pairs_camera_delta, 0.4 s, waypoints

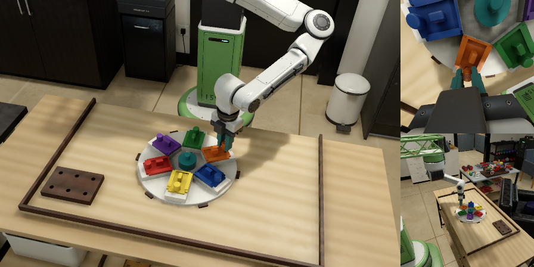R 81 36 1307, -3 74 67, -74 -47 48, 20. Base. Camera 986, 3 -74 -67

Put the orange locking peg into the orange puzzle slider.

position x=+0 y=+8 z=+7 rotation rx=-0.1 ry=+0.0 rz=+0.0 grip=-20 | base forward=+0 left=+0 turn_left=+0.0
